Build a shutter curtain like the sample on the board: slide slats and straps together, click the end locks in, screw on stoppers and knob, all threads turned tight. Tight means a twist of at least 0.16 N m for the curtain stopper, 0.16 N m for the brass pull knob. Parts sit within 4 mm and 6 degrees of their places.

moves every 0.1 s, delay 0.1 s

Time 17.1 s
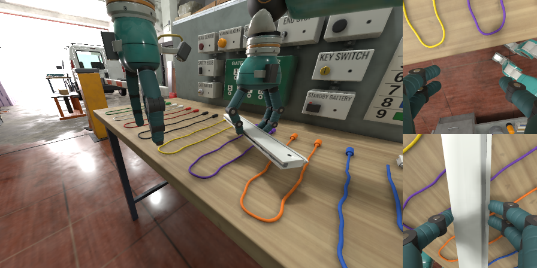C524 R530534325500600500600500503042t500472645i512531646m488531646e592476284 L476526309500600501551501414078t500548645i512453647m488453647e407469282 E500524

R506495473500549500500
R505495474500550500500
R505495474500550500500
R506495474499549500500 L501501500
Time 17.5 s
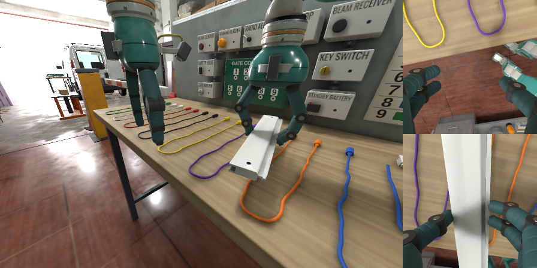C524 R533532313500600501575500434042t500472645i512531646m488531646e599475281 L476526309500600501551501414078t500548645i512453647m488453647e407469282 E500524

R506495473499550500500 L505504499
R505495473500550500500 L510508498
R506495474500550500500 L515512498
R506495474500550500500e511493492 L517514498
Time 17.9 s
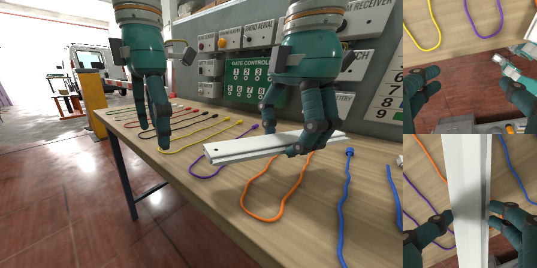C524 R535530301500600500509500400042t500472645i512531646m488531646e605474277 L480530309500600500551501414078t500548645i512453647m488453647e410471284 E500524

R505495474500549500500 L515512498
R505494474500549500500 L510508499
R505495474499549500500 L504505499
R505495476499545500500
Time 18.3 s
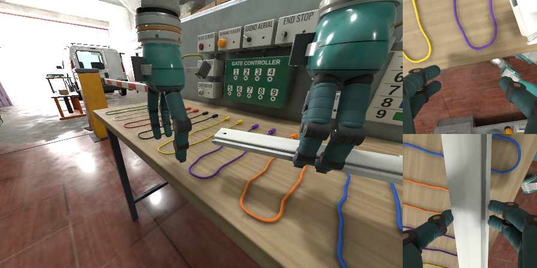C524 R538528290500600500440500420042t500472645i512531646m488531646e610471274 L485534308500600501551501414078t500548645i512453647m488453647e414473285 E500524

R504497481500535500500 L500500500
R503498488500524500500
R501499494500513500500
hold
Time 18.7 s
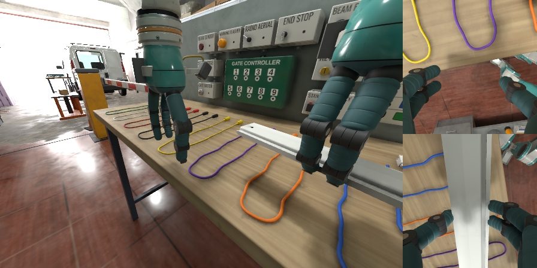C524 R539527284500600500414500449042t500472645i512531646m488531646e612470272 L485534308500600501551501414078t500548645i512453647m488453647e414473285 E500524

L500500500499500500500
hold
hold
B499499499
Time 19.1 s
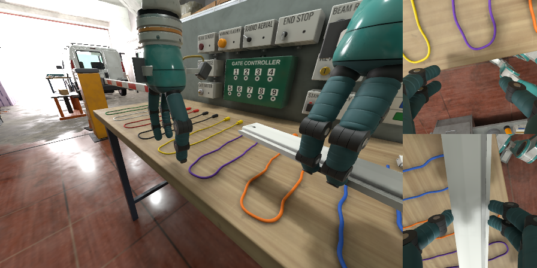C524 R539527284500600500414500449042t500472645i512531646m488531646e612470272 L485534308500600500551500414078t500548645i512453647m488453647e414473285 E500524

B497497491
B492493477
B487489460
B482486447
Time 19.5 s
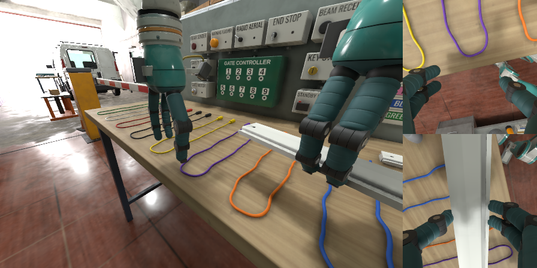C524 R539527284501600500414500449042t500472645i512531646m488531646e609470275 L485534308500600499551500414078t500548645i512453647m488453647e412473284 E500524

R502499499 B479483438
B477482434
B478482434
B480483439
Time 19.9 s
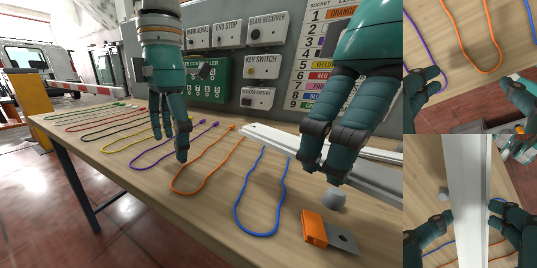C524 R539527284500600500414500449042t500472645i512531646m488531646e612470272 L485534308500600500551500414078t500548645i512453647m488453647e414473285 E500524

B483486449
B487490462
B492494478
B497497491
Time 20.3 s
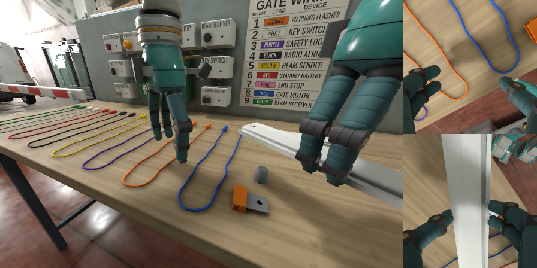C524 R539527284500600500414500449042t500472645i512531646m488531646e611470273 L485534308499600500551500414078t500548645i512453647m488453647e414474286 E500524

B500497492
B500493484
B498488472
B496483462
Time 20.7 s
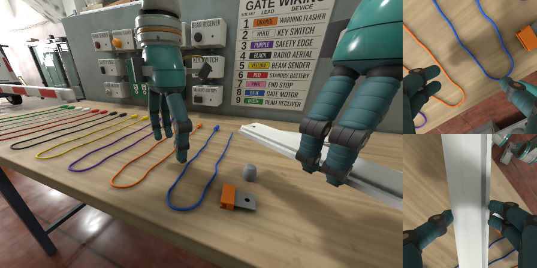C524 R539527284501600500414500449042t500472645i512531646m488531646e612470272 L485534308500600500551500414078t500548645i512453647m488453647e415473285 E500524

B495479453
B494475445
Rt500526491m500477493 B494473438
B493471431
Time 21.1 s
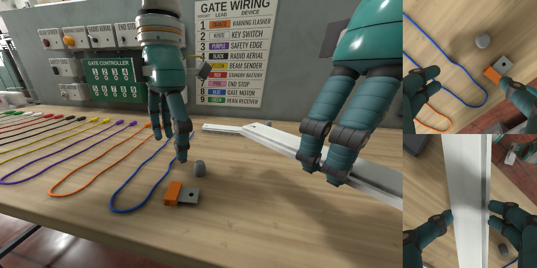C524 R539527284500600500414500449042t500472645i512531646m488531646e608470275 L485534308500600500551500414078t500548645i512453647m488453647e411473283 E500524

B492469427
B492467424
B492466423
B491466422
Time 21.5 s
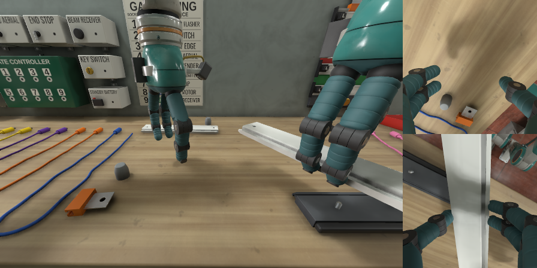C524 R539527284500600500414500449042t500471645i512531646m488531646e612470272 L485534308500600500551500414078t500548645i512453647m488453647e414473285 E500524

B491467423
B492468425
B493469428
B493472434
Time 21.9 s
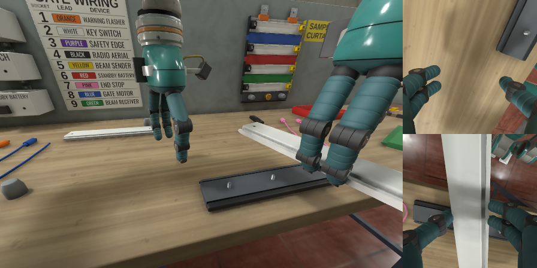C524 R539527284500600500414500449042t500471645i512531646m488531646e612470272 L485534308500600500551500414078t500548645i512453647m488453647e414473285 E500524

B494474441
B495477448
B496481456
B497485466
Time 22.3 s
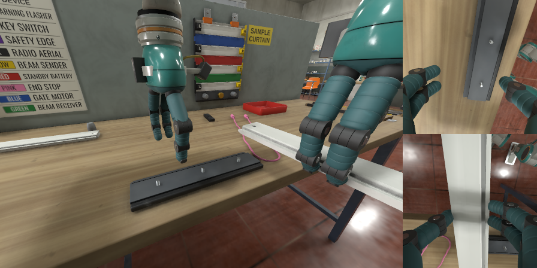C524 R539527284500600500414500449042t500471645i512531646m488531646e611470272 L485534308499600500551500414078t500548645i512453647m488453647e414473285 E500524

B498490476
B499494485
hold
hold
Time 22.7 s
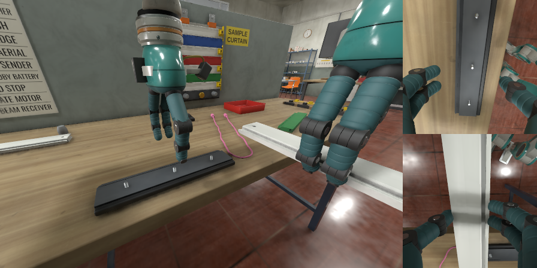C524 R539527284500600500414500449042t500471645i512531646m488531646e612470272 L485534308500600500551500414078t500548645i512453647m488453647e414473286 E500524

L500509500 B500500500
L501518499500501500500
L502524498
L501524498501501499500
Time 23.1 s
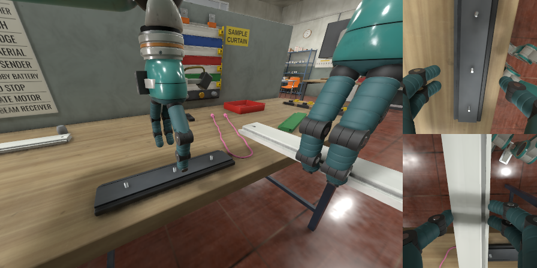C524 R539527284500600500414500449042t500471645i512531646m488531646e612470272 L485542308500600500550500414078t500548645i512453647m488453647e415477285 E500524

L501521499
L500516500
L500514499
L500512500
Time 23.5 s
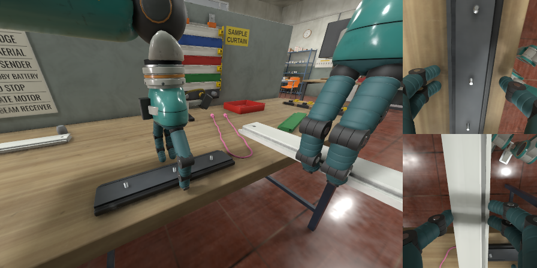C524 R539527284500600500414500449042t500471645i512531646m488531646e612470272 L485548307500600500550500413078t500548645i512453647m488453647e415482285 E500524

L500506500
hold
L500503500
L500503500
hold
